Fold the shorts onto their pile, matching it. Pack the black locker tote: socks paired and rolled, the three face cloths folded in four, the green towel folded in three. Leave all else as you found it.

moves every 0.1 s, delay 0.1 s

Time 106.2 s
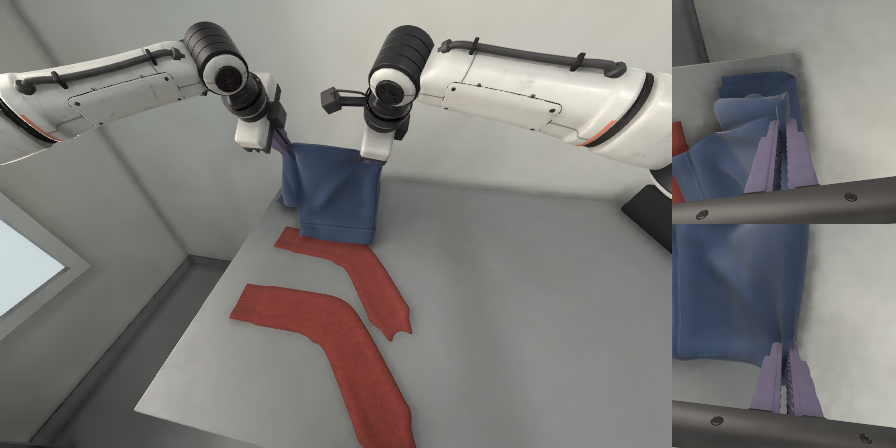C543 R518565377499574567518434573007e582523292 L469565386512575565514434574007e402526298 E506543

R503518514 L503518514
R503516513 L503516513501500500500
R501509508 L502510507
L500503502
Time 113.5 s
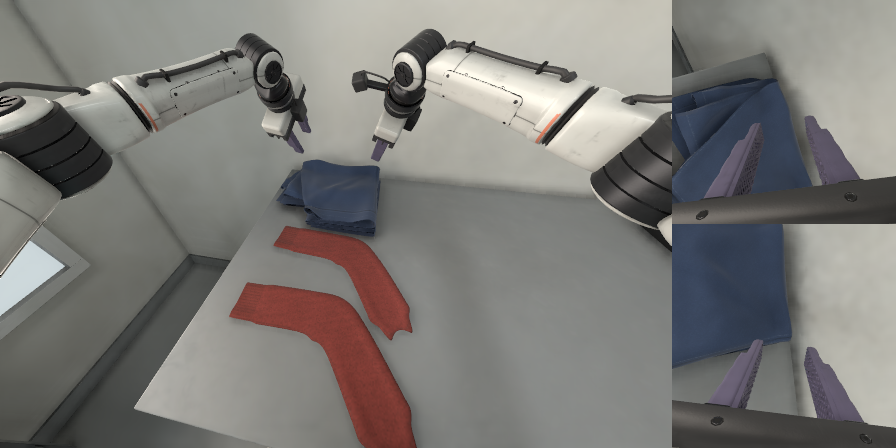C543 R529568396497579562540444573051e575526294 L475568408512577563530437571051e423527305 E506543

R500497498 B455500500
B450500500
B451500500
B458500500
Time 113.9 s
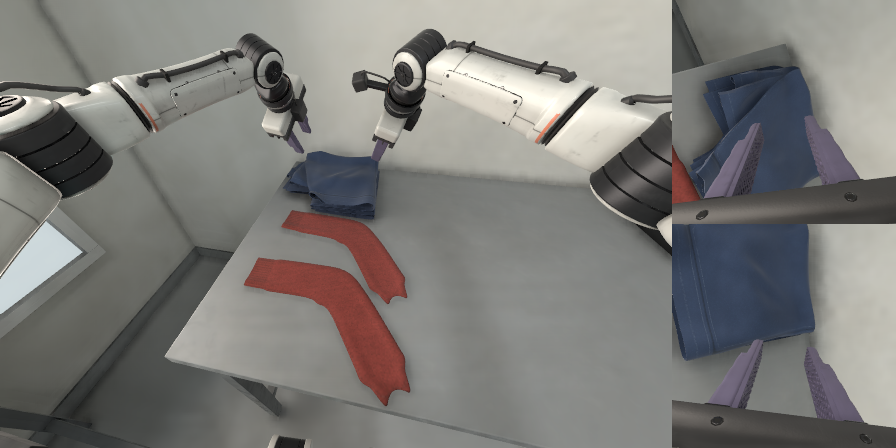C543 R529567396497578562540444573051e575526295 L475567408512576563530436571051e423527306 E506543

B471500499
B488500499
hold
hold
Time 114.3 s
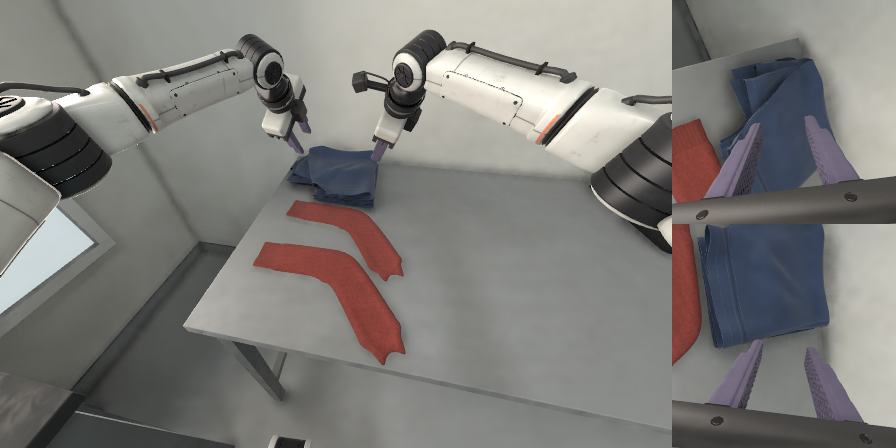C543 R529567396497578562540444572051e575526295 L475567408512576564530436571051e423527306 E506543

L500500500
hold
hold
hold
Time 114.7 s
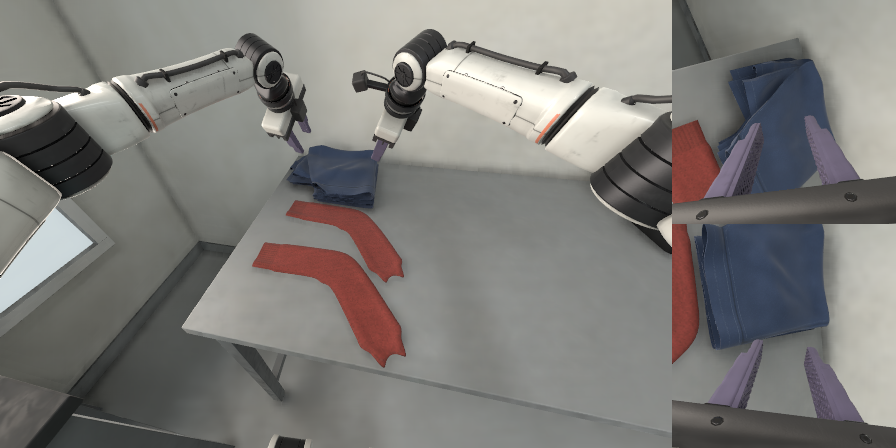C543 R529567396497578562540444573051e575526295 L475567408512576563530436571051e423527306 E506543

R500500498 L500500499500501501500
R500501496499499499500 L500501498500502502500
R500502494498498498500 L500502498499503503500
R500503492497498498500 L500503497498504504500
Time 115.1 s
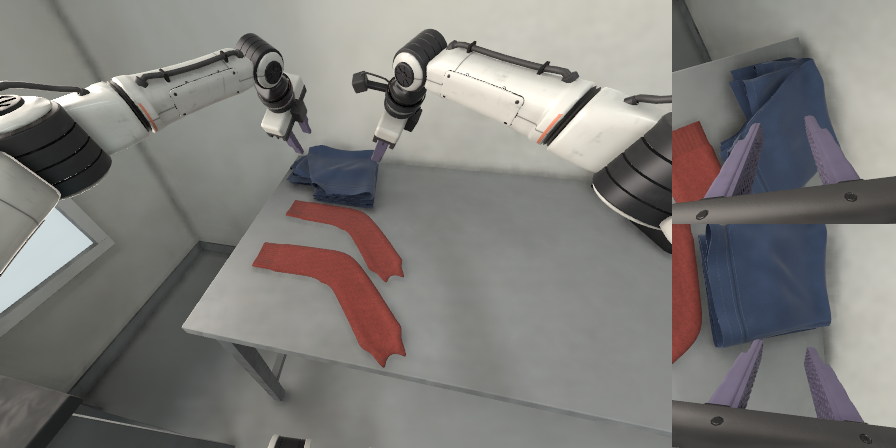C543 R529568395497579561538445574051e575526294 L475568408512577563534438570051e423527306 E506543

R500503488496497498500 L500503495498506505500
R499504485496496497500 L499504494498507506500
R499505483495496497500 L499505493497509507500
R500506482494495496500 L500506492497510508500
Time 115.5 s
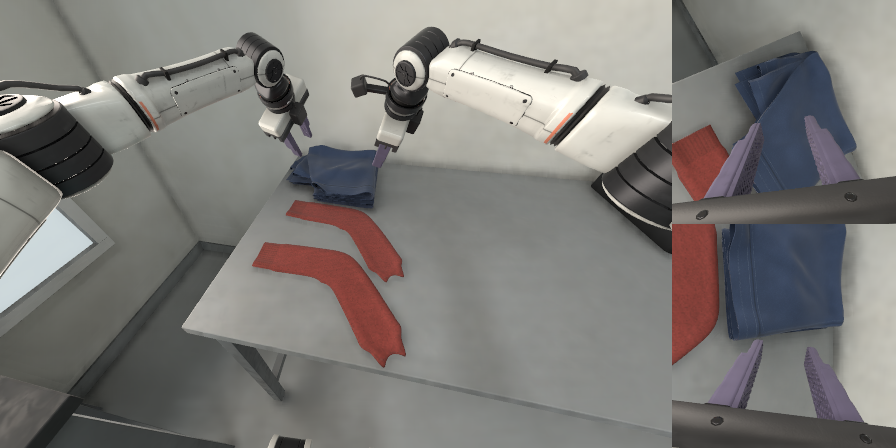C543 R528569388498583556532448579051e578525294 L475569405511580558547444568051e424526306 E506543

R500507479494494496500 L500507492497511509500
R499507477493494496500 L500507491496512509500
R500508476493493496500 L499508490496513509500
R499508475492493496500 L499509489496514510500
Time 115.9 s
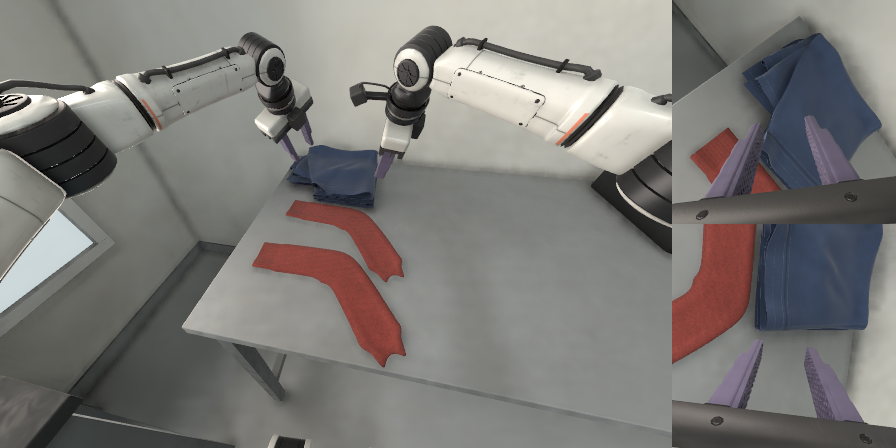C543 R528572378498588547520454586051e581525293 L475573401510585552566455560051e425527306 E506543

R499509474492493496500e505497498 L500509489495514510500
R499510474492492496500 L500509489495515510500
R500510473492492496500 L499510489495515509500
R499510473491492496500 L499511489495515509500
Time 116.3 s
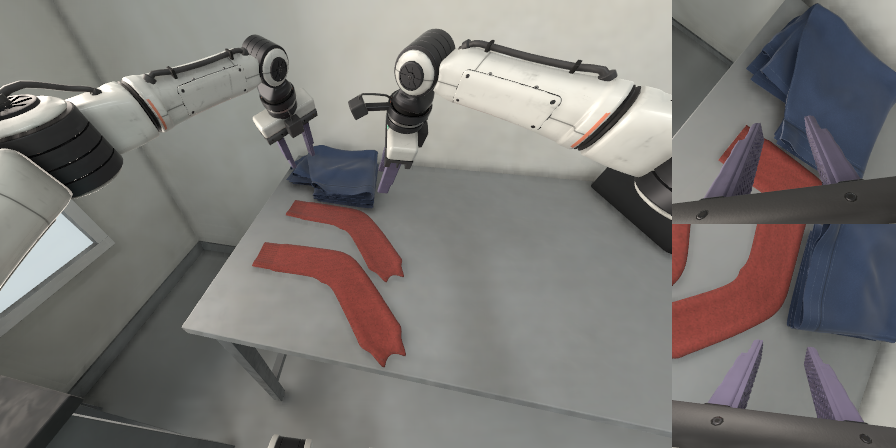C543 R528577367499593537507464593051e584525292 L475577396508590543584470545051e426527306 E506543

R499511473491492497500 L500511489495516509500
R500511473491492497503 L500510490495516508503
R500511474492491497500 L500510490495516507500e504499500
R499512474492491498500 L499511489495516507500
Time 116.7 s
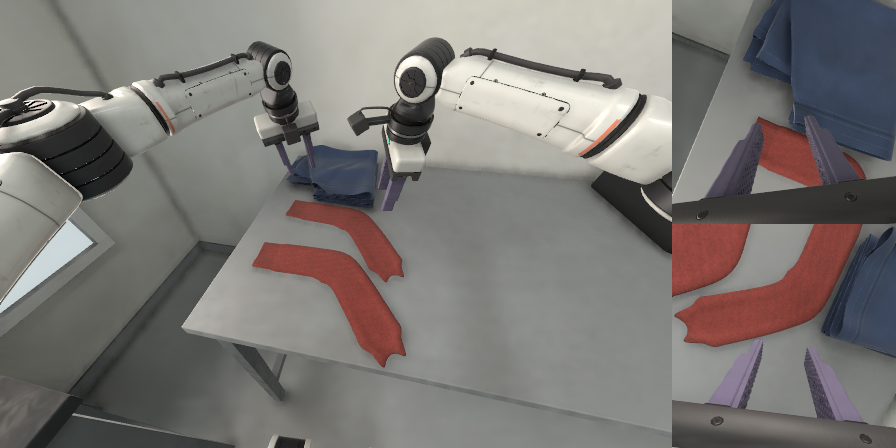C543 R528581355499597524493476597051e586527292 L475582392507594534596484524051e428527307 E506543

R500512475492492498500 L499511490496515507500
R500512477492493498500e503501499 L500512491496515506500
R499512479493493498500 L500512491496514505500
R499511480493493499500 L499512492496513504500
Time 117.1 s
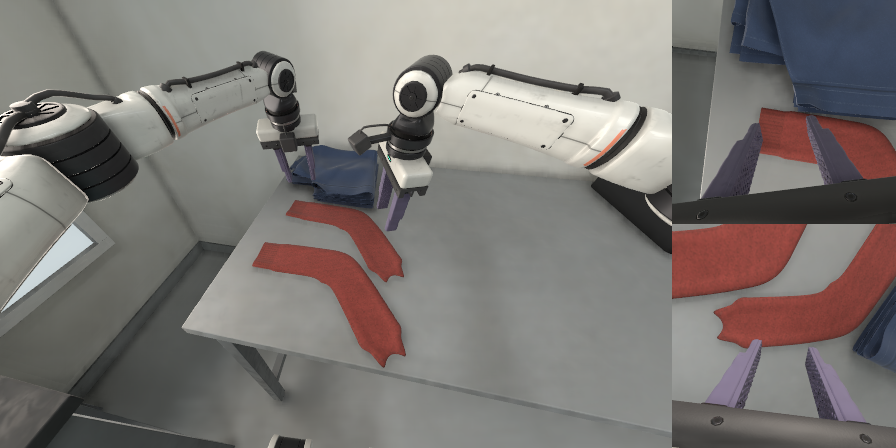C543 R528586345500599515482486597054e588528291 L474586388505596528600493505054e429529307 E506543

R500512482494494500500 L500512493496512504500
R500512485495495500500 L500512494497510504500
R500512487495496499500 L500512494497509503500
R500511489496496499500 L499511495498507502500
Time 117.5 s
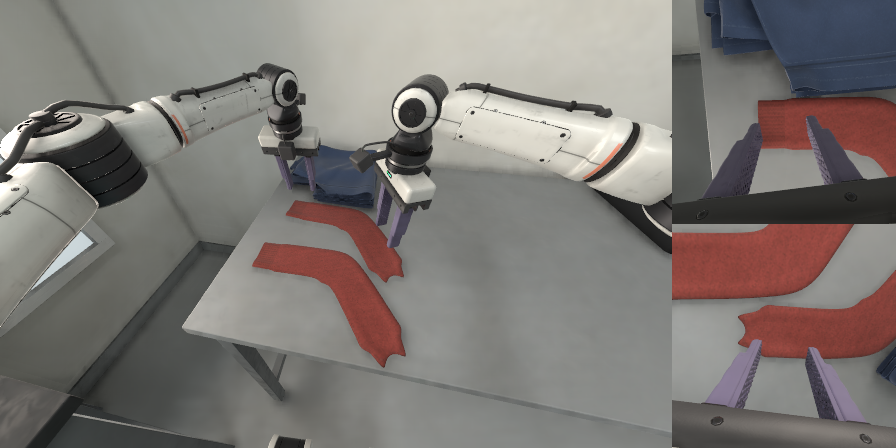C543 R528592337500600505473495596054e589531291 L474592384504598521599499485054e431531308 E506543

R500511492497497500500 L500511497499505501500
R501511495498498500500 L500511499499504501500
R501513497 L500512500499503501500
R501514498499499500500 L500514500500502501500
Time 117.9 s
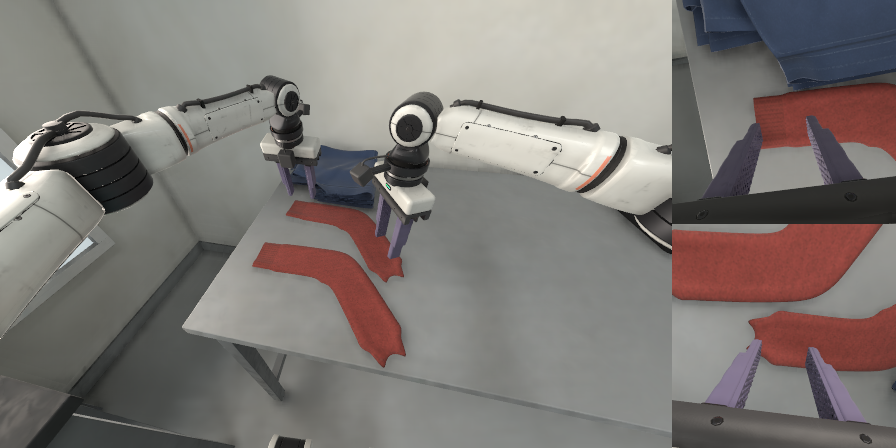C543 R528597335501600502469498595054e590534291 L474597384504598519598501479054e431534308 E506543

R500516499 L500515500
R500517500499499500500 L500516500500501500500
R500518500 L500517500500502500500
R501517500 L499517501500501500497
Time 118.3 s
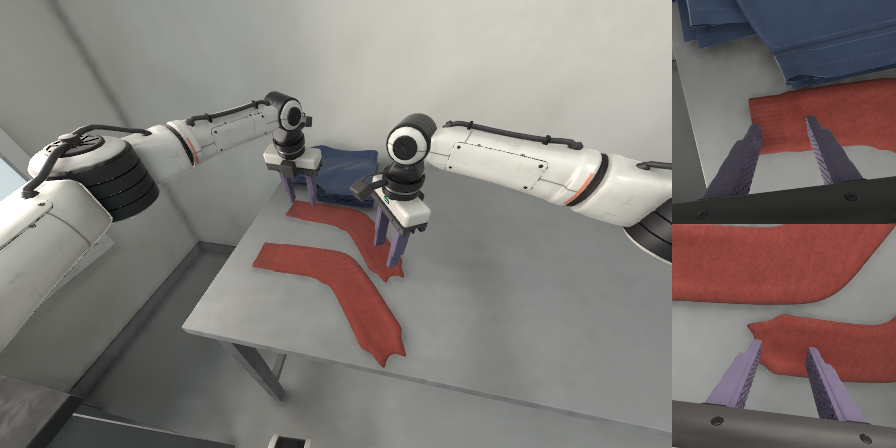C543 R528605334501600501468500595054e590538291 L474605383503598519597501477054e431538308 E506543

R500515499500500501500 L500515501500501500500
R500514499e501503500 L500513500500501500497
R501510500499499500500e499501500 L500509500e499501500
R500505501 L500506500
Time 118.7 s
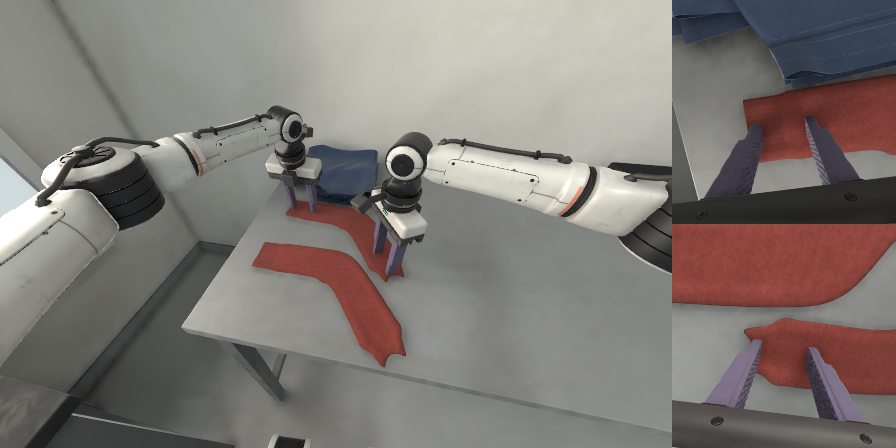C543 R528610334500600500468500595054e590540291 L474610384504598519597501476051e431540308 E506543

R500503500500500500497
hold
hold
hold
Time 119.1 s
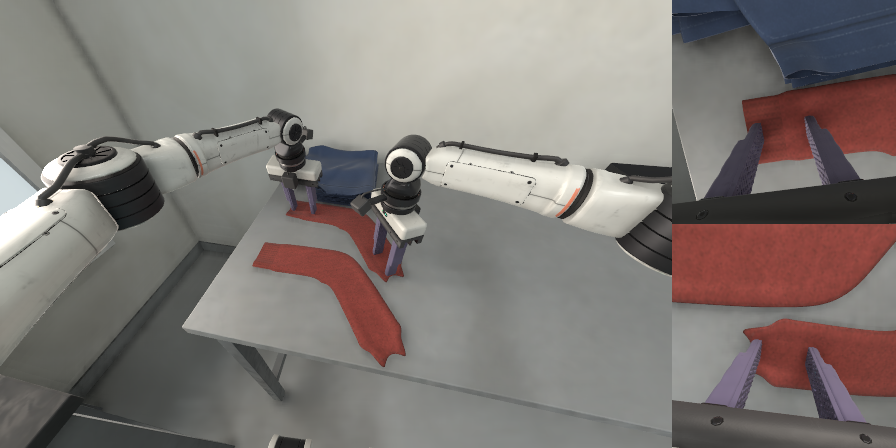C543 R528611334500600500468500595051e590540291 L474610384504598519597501476051e431540308 E506543

hold
hold
R500503501500500500492 L501502500500500500492
R500502502500500500490 L502502500500500500490
R499502502499500500495 L503502499
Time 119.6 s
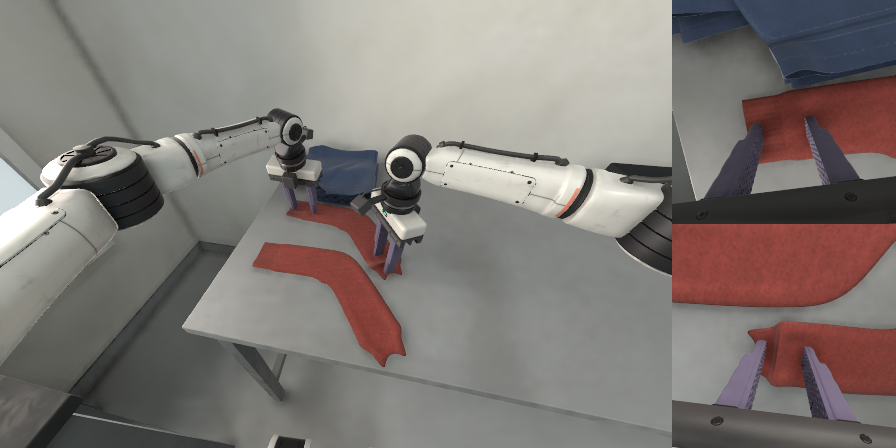C543 R528611335500600500468499595041e590540291 L475610384504598520597501476051e431540308 E506543

R499502502499500500490 L503502499
R499502502 L503502499
R500502502500500500495 L502502500500500501490
R500502503 L503502499500500501490
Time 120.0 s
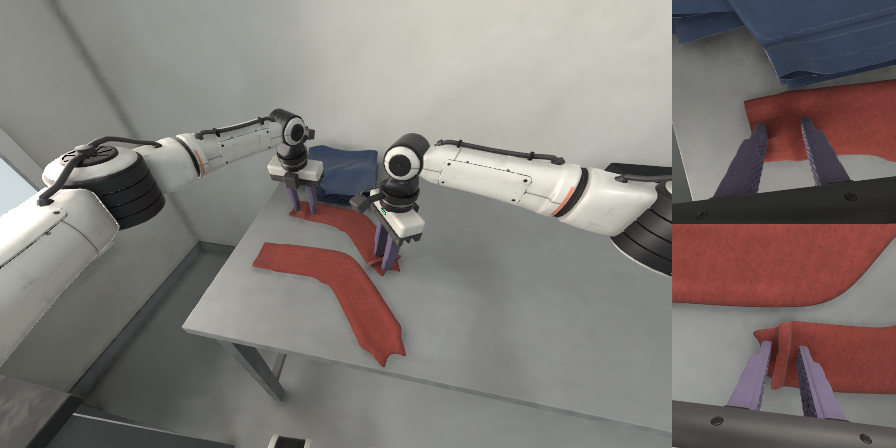C543 R528611336499600500467500595027e589540292 L476610384504598520597501476031e432540308 E506543

R500502503500500499493 L502502499500500500490
R499502502 L503502499
R499502502500500500495 L502502500500500500492
R500502503 L503502499
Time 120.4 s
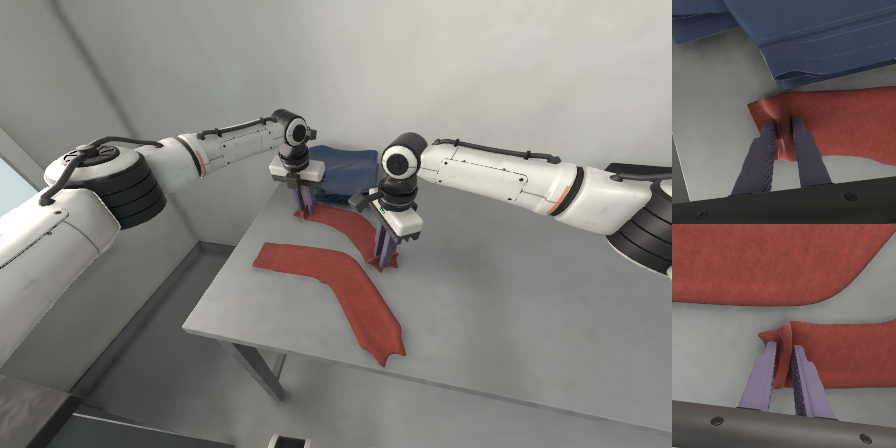C543 R527611337500600500467500595015e588540292 L477610383504598520597501475013e432540308 E506543

R500502503500500500493 L503502499499500500493
R499503504500500500493 L504502499499500500493
R498503505499500500495 L505502499
L504502499
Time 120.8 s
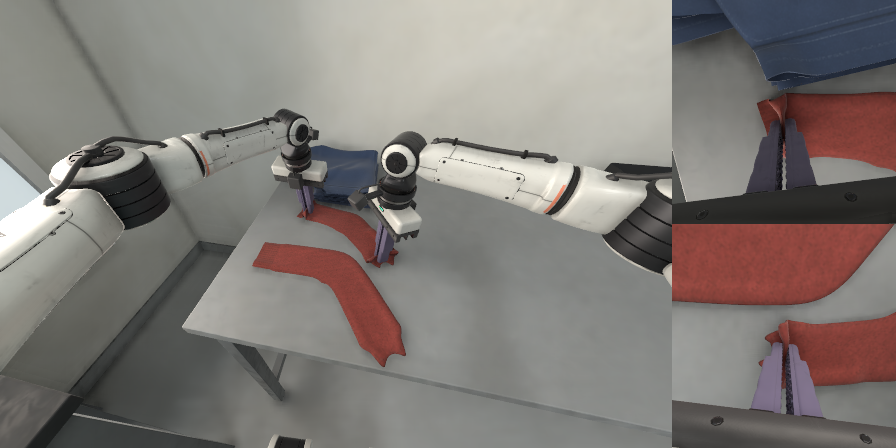C543 R527611338500600500467500595004e586540293 L478610383504598519597501475005e433540308 E506543

hold
hold
L501502500500500500500
hold
hold
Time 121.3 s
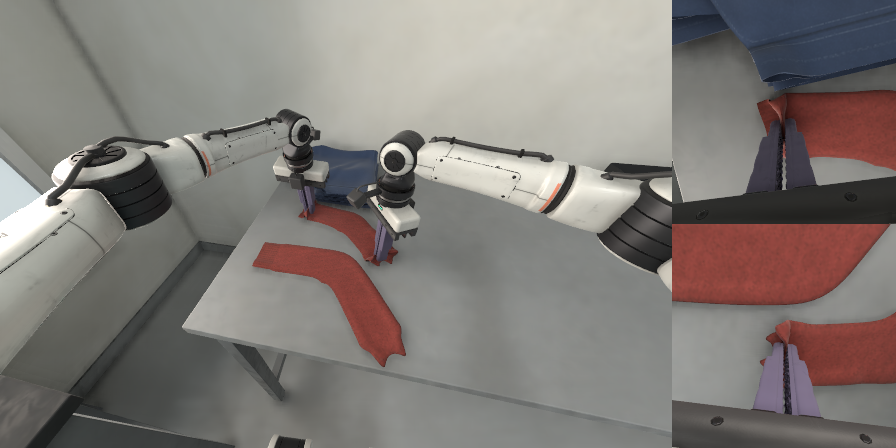C543 R527611339500600500468500595004e586540293 L479610383504598520597501476005e434540308 E506543

hold
R501499500 L501499499
R501495499 L501495498
R502488497 L501488496
R502481495 L502481495499499500500
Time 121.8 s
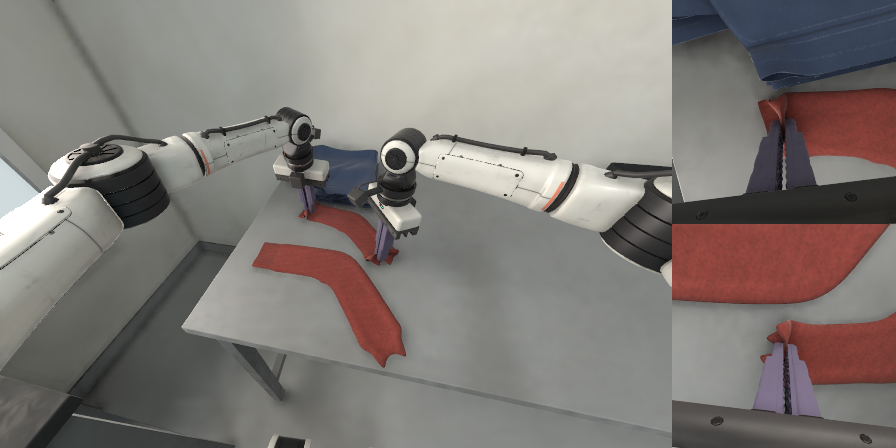C543 R527609338500600499467500595004e586540292 L479609382503598519597501475005e433539308 E506543

R503477494 L503477493
R504475493500499500500 L504476492499500500500
R504473492 L502475491499500500500
R504474491500499499500 L503474489498499500500
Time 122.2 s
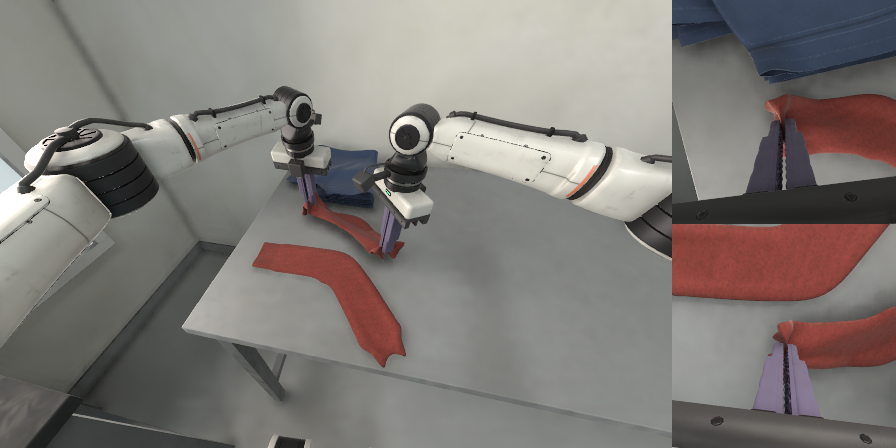C543 R529597335499600500467500594004e590534291 L480597378503598518597501476005e431534308 E506543

R504476491e505485496 L503476489498499500500e499484499
R504479490499499500500 L502479489498499501500
R504484489 L501484488498499501500
R503489488500499500500 L501489487498499500500
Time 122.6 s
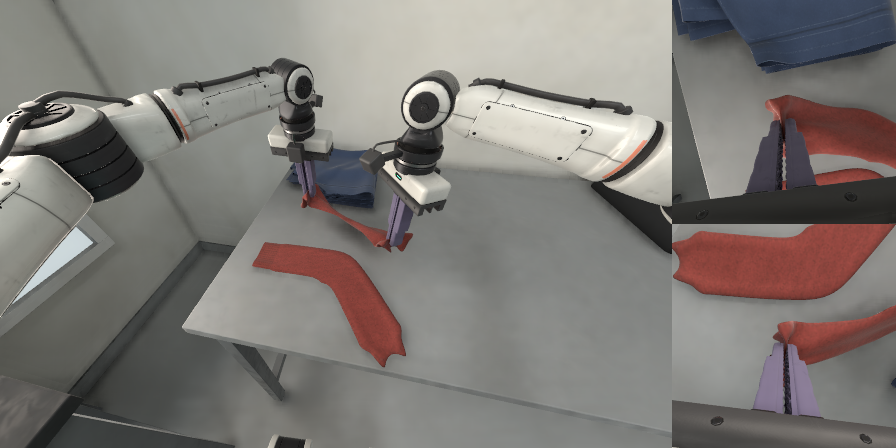C543 R530588331500600500466500594004e592530290 L482588374503599516597501478005e431529307 E506543

R502493486500498500500 L499493484498499500500
R502496484499498500500 L499496481498498500500
R501497480499498500500 L498498477497498500500
R501498478500498500500 L497498474497498500500
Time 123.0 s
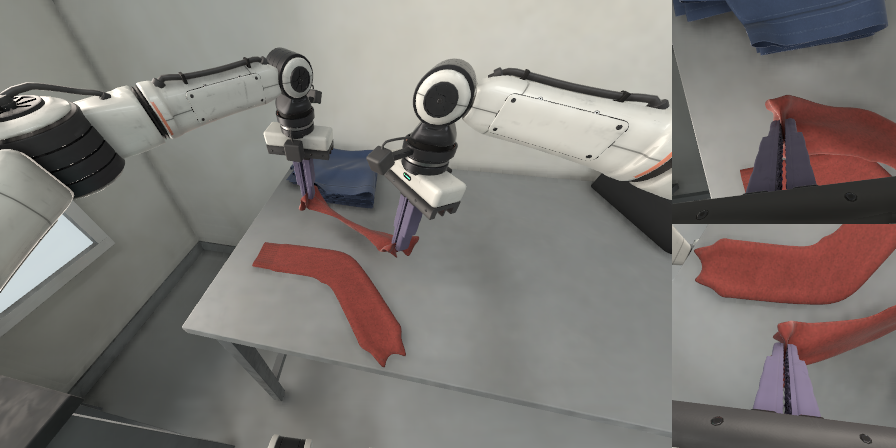C543 R531585323500600500463500593004e597529287 L481585365502599513598500480005e425527306 E506543

R500499478500498500500 L497499475498498500500
R499500480 L497500477498499500500
R497502482499499500500 L496502480497499500500
R495504484e501498499 L495504483e490499497
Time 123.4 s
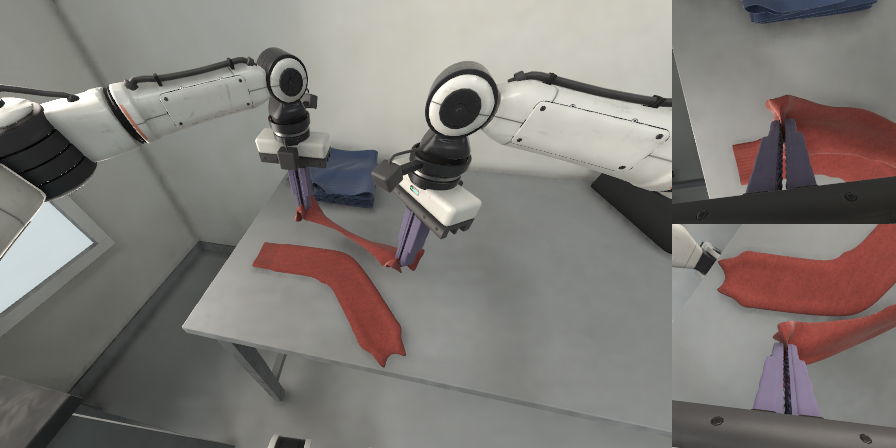C543 R531585314500600500461500592004e600529285 L480585354502599510598500482005e418527304 E506543

R494508485 L494508485498500500500e489501497
R492511486 L492511485498500500500e488504497
R491515487500499500500 L491515485e486506496
R490517486 L490517486499500501500
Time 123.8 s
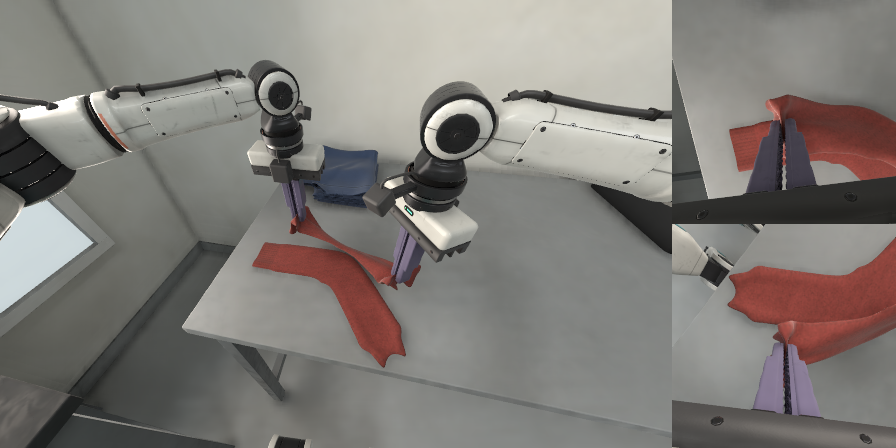C543 R528590308500600500461500592004e599530286 L477590348502600508598500483005e412528303 E506543

R490518487 L490518487498500501500
R490519488 L489519488
R489520488 L489520489
R489520489 L489520490499499500500
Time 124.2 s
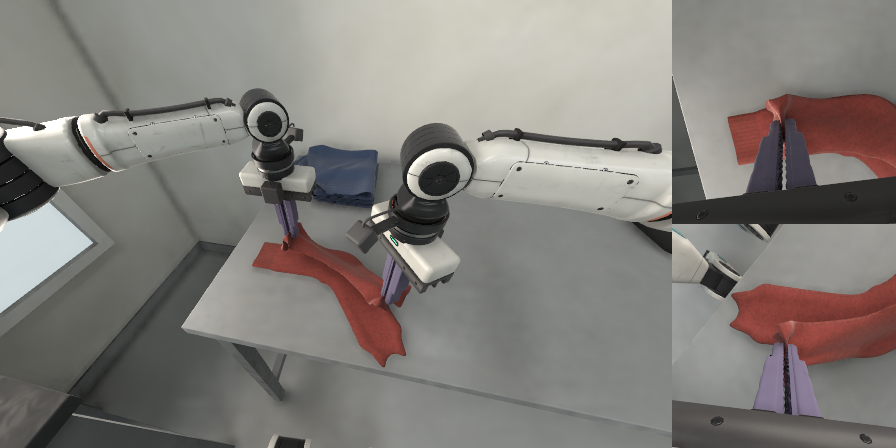C543 R523598302500600500461500592004e597534288 L472598342501600507598500483005e406532300 E506543

R490519491 L490519491
R492518492 L491517492499500500500
R492515493 L493515493
R493512495 L494512495499500500500
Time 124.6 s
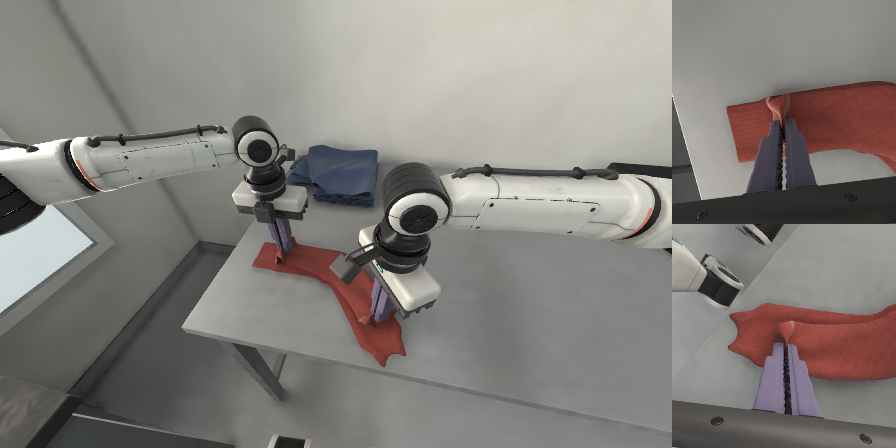C543 R519606298500600500461500592004e594538289 L468606339501600505599500483005e402536299 E506543

R496509497 L495509496
R498506498 L497506498
L498503499
R499500499
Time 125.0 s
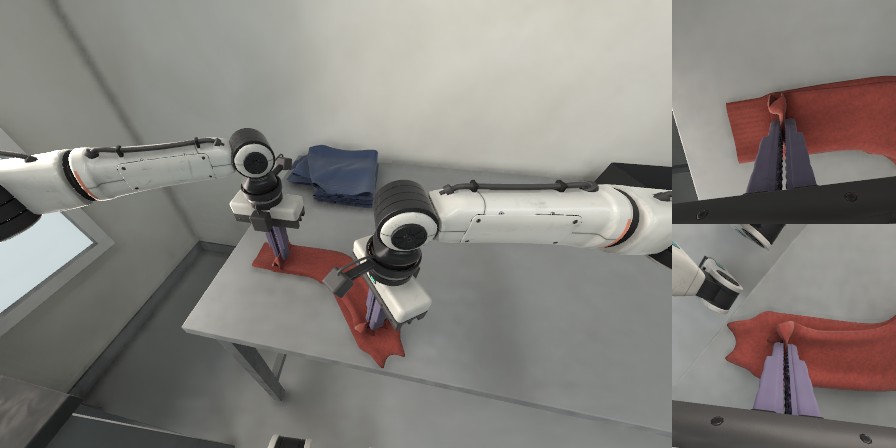C543 R518609297500600500461500592004e593539290 L466609338501600505599500483005e400537298 E506543

hold
R500500500
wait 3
R500500501
hold
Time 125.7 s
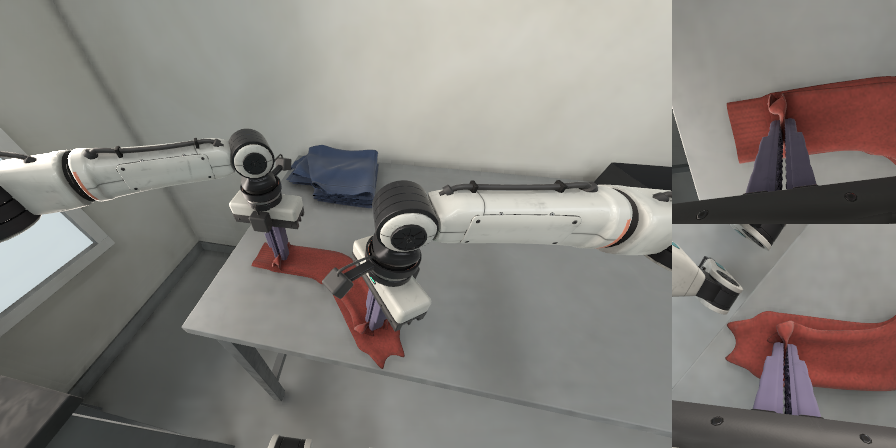C543 R518609297500600500461500592004e593539290 L466609337501600505599500483005e400537298 E506543

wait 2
R501501499500500500515 L499501500500500500509
R501502497 L497502501500500500514
R502501496 L496502501
R502500496500499500524 L496501501500500500518
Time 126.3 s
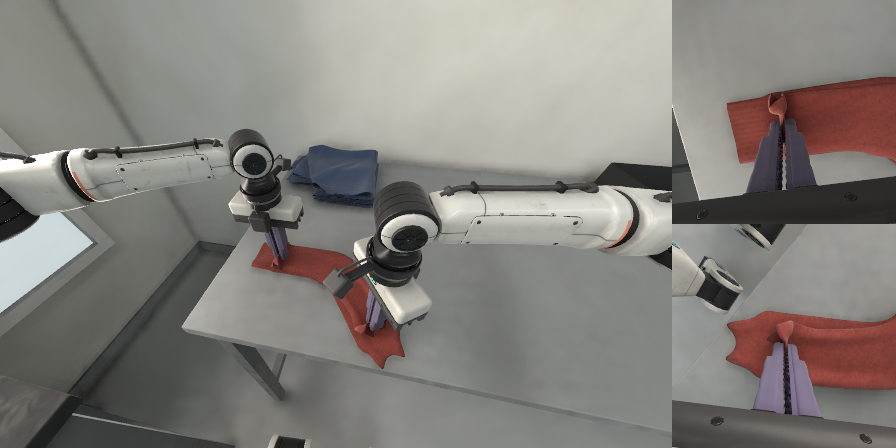C543 R518609297500600500461500592004e593540290 L465609338501600505599500483019e400538297 E506543

R502500496 L496500501
R502501496500500500533 L496500501500500500510
R502501496 L496500501
R501500496500500500527 L496500501500500500509
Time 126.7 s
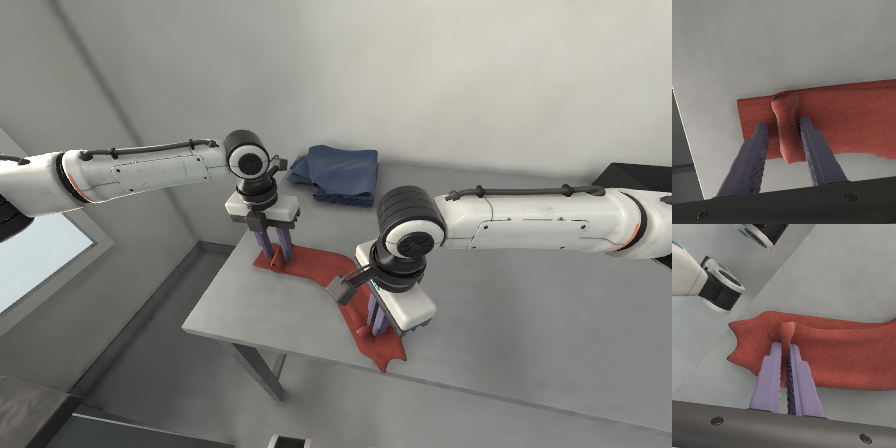C543 R519609295500600500460500592019e594540289 L464609338501600505599500483039e399538297 E506543

R501500496 L496500500e497496498
R502500497500500500509 L496500500500500500510
R502500496 L497500501
R502500496 L497500501
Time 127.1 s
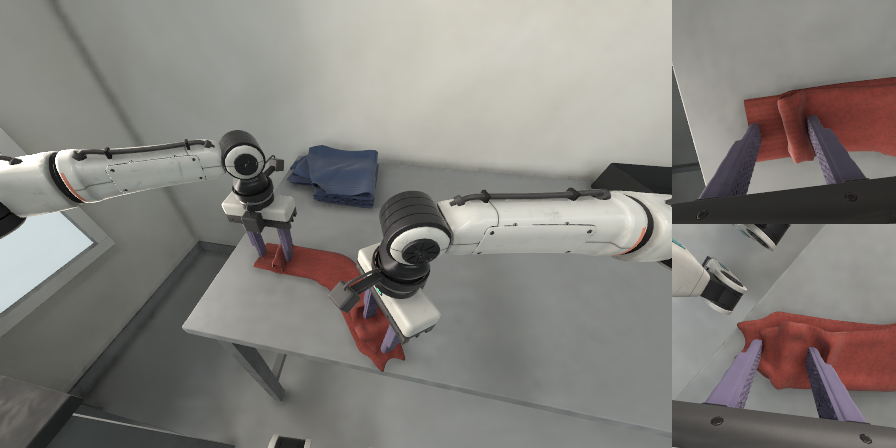C543 R520610293500600500460499592055e595540289 L462609338501600505599500483058e397537296 E506543

R502497498
R502493500499500500505 L499500500
R503488501
R505484502500500500505
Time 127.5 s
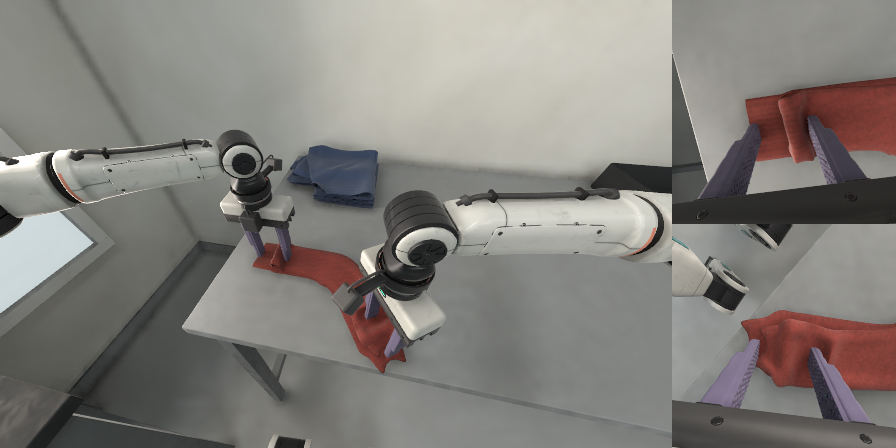C543 R520608292500600500460500592060e596539288 L461609338501600505599500483058e397537296 E506543

R506481502
R506480502500500499504e506486497
R506481501
R506483501
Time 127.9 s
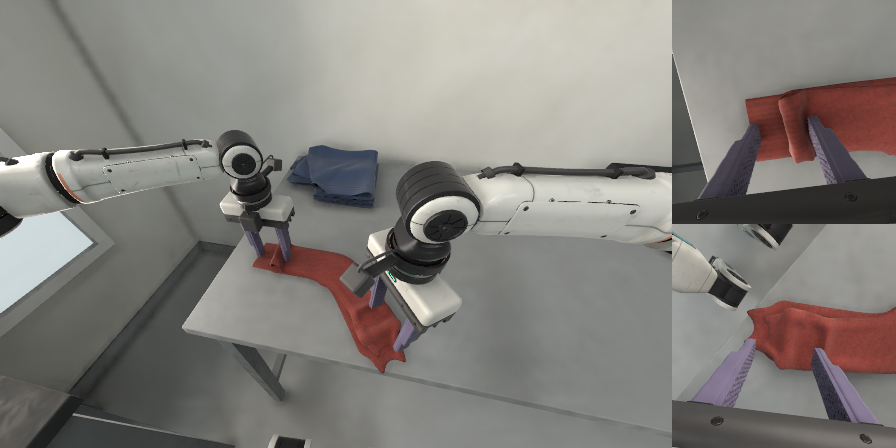C543 R523599293500600500460500592069e598533287 L461610338501600505599500483058e397537296 E506543

R504487501
R502491501
R501496501500500500500
hold
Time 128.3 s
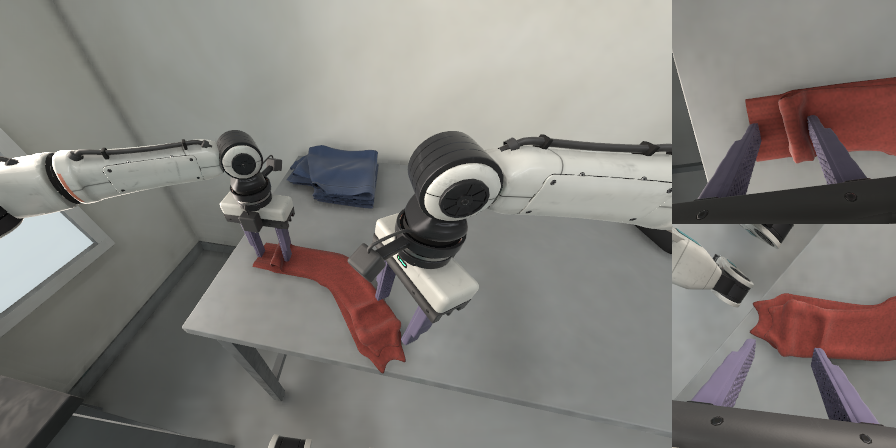C543 R525594294500600500460500592069e599531286 L461610338501600505599500483058e397537296 E506543

R500500500
hold
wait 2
L500501500499500499500
L500503500499500498500
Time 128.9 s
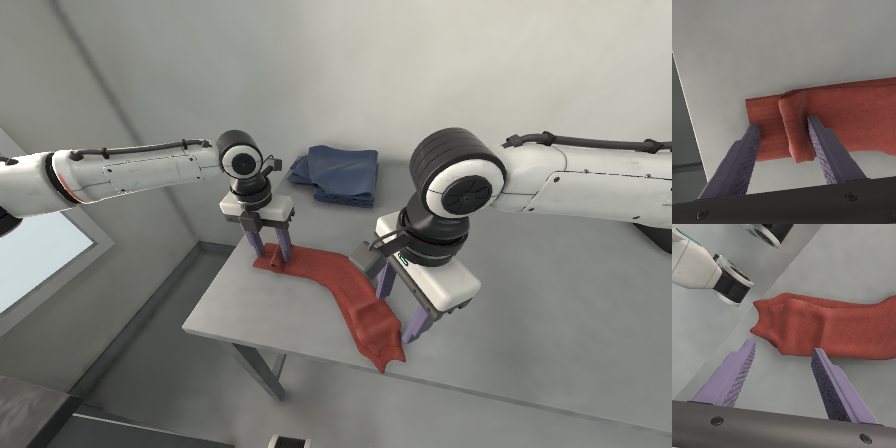C543 R525594294500600500460500592069e599531286 L461610338502600504599499483058e397537296 E506543

L500504500499500497500
L501503500498500497500
hold
hold
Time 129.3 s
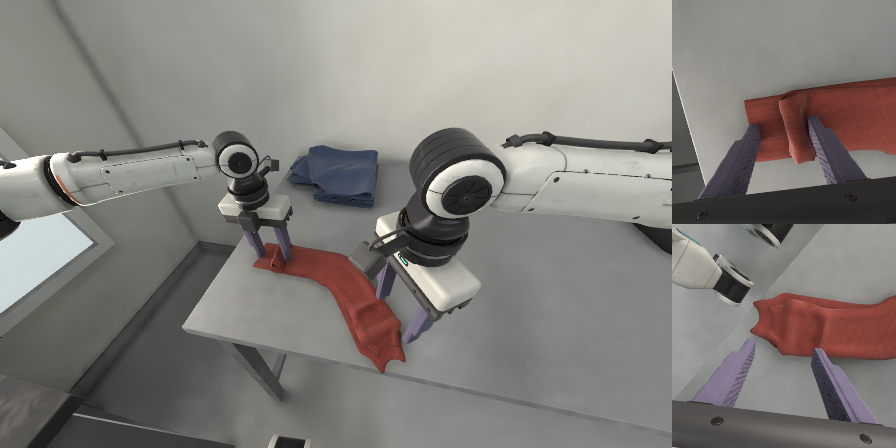C543 R525594294500600500460500592069e599531286 L461610339505600502598496483058e396538295 E506543

hold
L501503500500500499494
L502503499500500499488
L503503499
L504503499499500499482
L503503499
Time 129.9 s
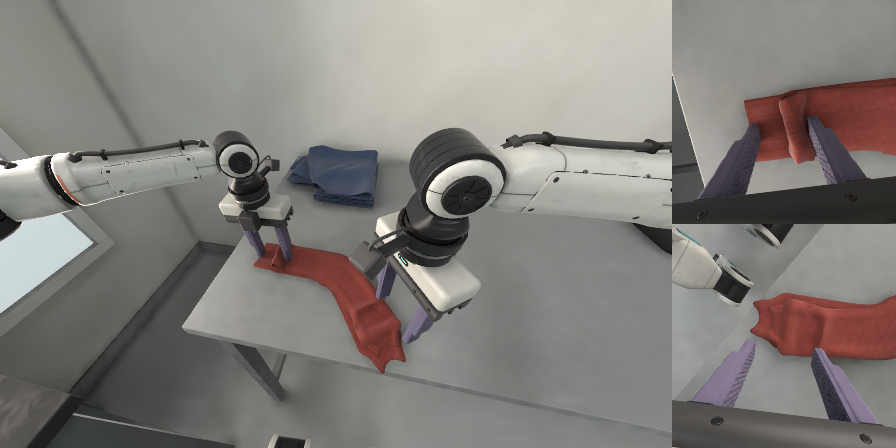C543 R525594294500600500460500592069e599531286 L462610338505600502598495483052e397538296 E506543

L503503499500500500492
L503503499
L503502498500501500494
L503502498
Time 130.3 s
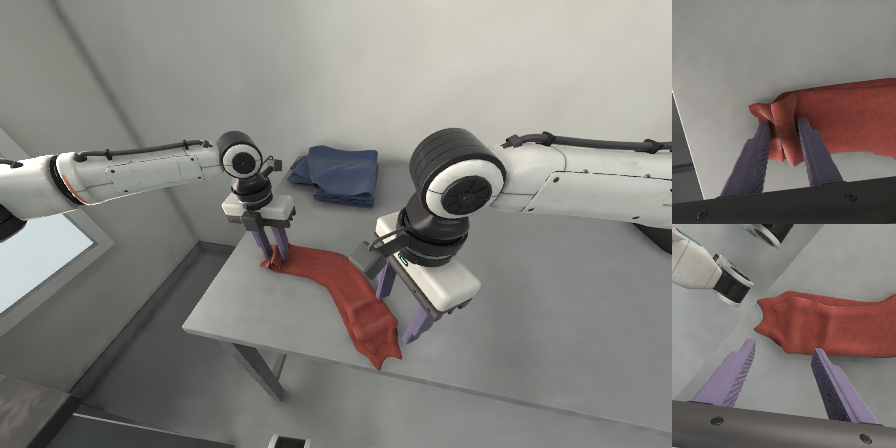C543 R525594294500600500460500592069e599531286 L463610338505600502599496483028e397538296 E506543

L503502499500500499494
L503502499
L502502499499500500494
L503502499
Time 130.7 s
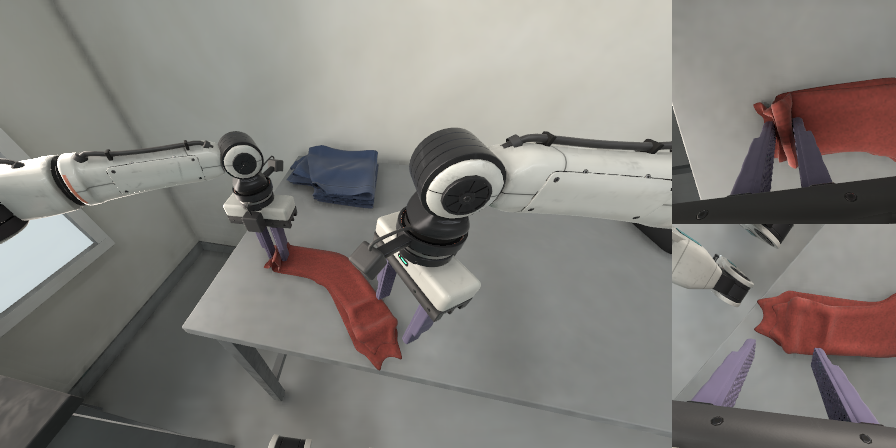C543 R525594294500600500460500592069e599531286 L464610338506600502598495483016e398538296 E506543

L503502499500500500484
L504502498
L505502498
hold
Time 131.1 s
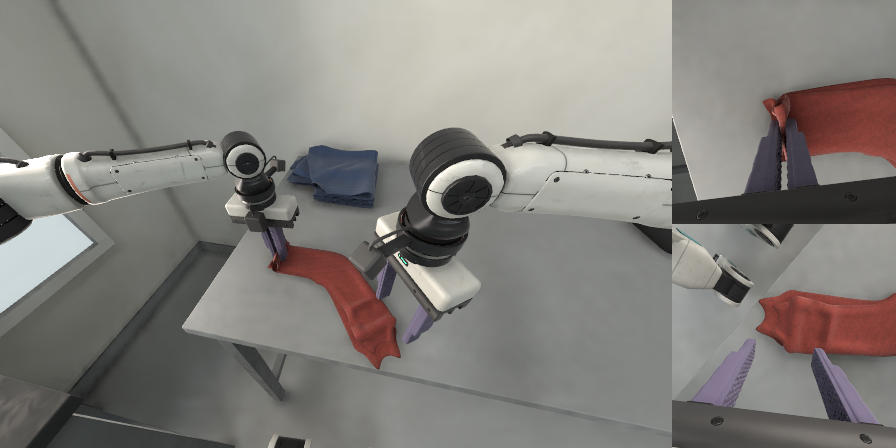C543 R525594294500600500460500592069e599531286 L465610338505600502598495483007e398538297 E506543

hold
hold
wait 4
R500498500 L501501500
R500493500e501492499 L501496500e500492501
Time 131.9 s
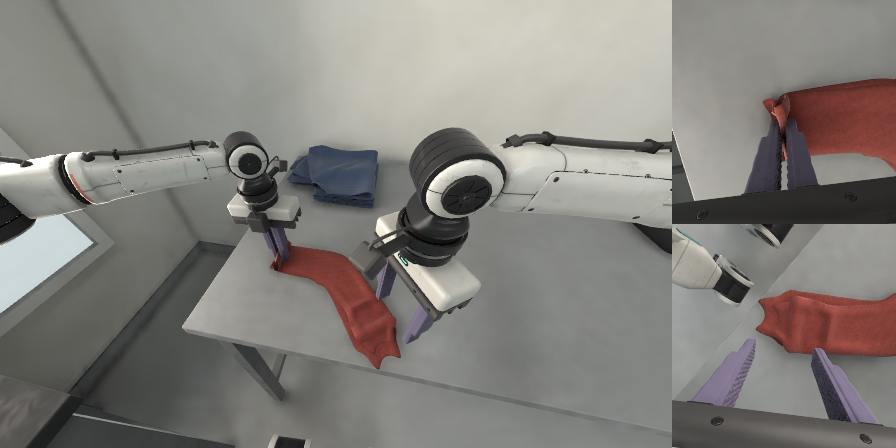C543 R525594294500600500460500592069e599531286 L466610338505600502598495483007e399538297 E506543

R500486500e500485500 L500488499e500486501
R500480500e501481500 L500480500e500481500
R500476500e500478500 L500475500e500478500
R500476500e500478500 L500476500e500478500
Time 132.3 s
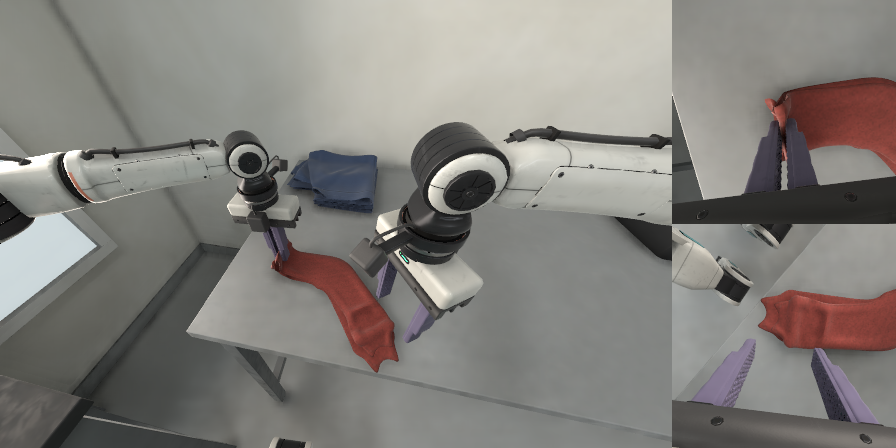C543 R525592294500600500460500592069e599530286 L466609337505600502598495483007e399538297 E506543

R500479500e500479500 L500478500e500479500
R500481500e501480500 L500481500e500480500
R500480500e501479500 L500480500e500479500
R500479500e500478500 L500479500e500478500
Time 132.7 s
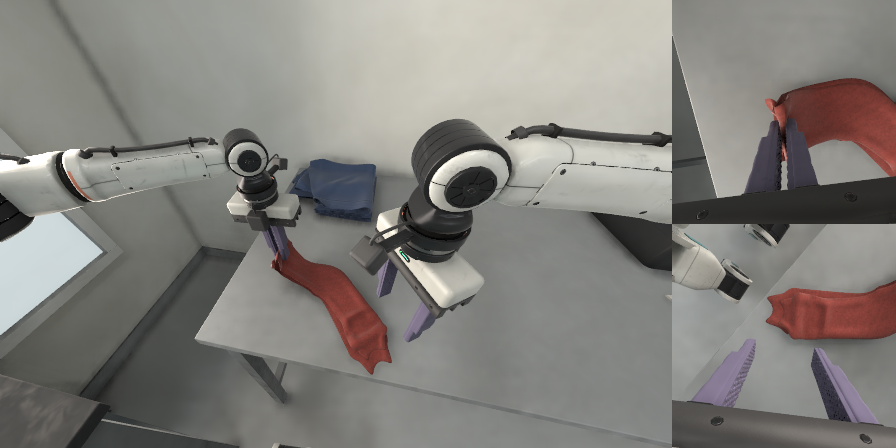C543 R525592294500600500460500592069e599530286 L466609337505600502598495483007e399538297 E506543

R500478500e500478500 L500477500e500478500
R500478500e500479500 L500478500e500479500
R500480500e500480500 L500480500e500480500
R500483500e501481500 L500483500e500481500
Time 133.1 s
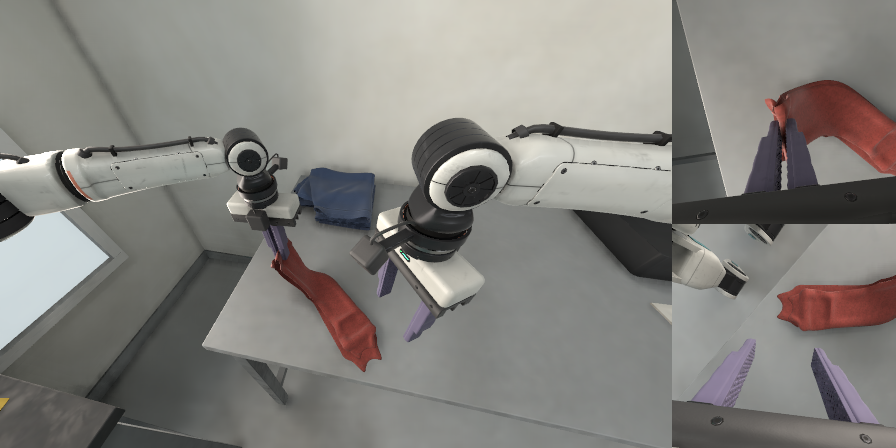C543 R525592294500600500460500592069e599530286 L466609337505600502598495483007e399537297 E506543

R500488500e501484500 L500488500e500483500
R500494500 L500495500
hold
hold
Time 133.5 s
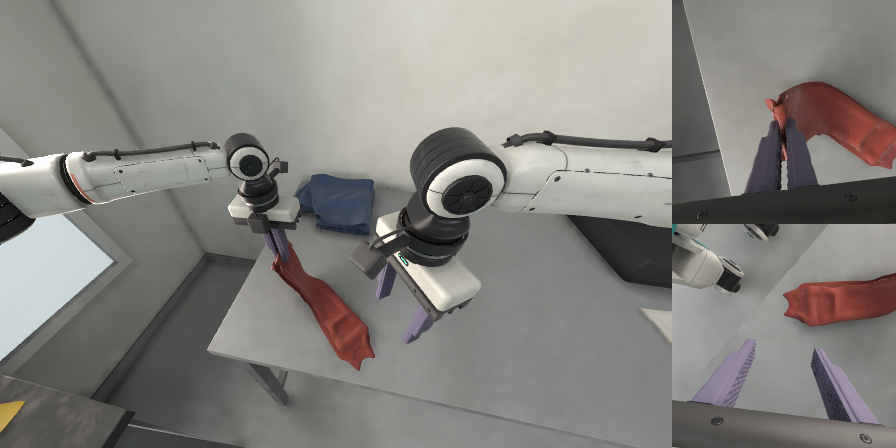C543 R525594294500600500460500592069e599531286 L466611337505600502598495483007e399538297 E506543

hold
hold
R500500500
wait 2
R499500502501500501500
R498501506502499501500
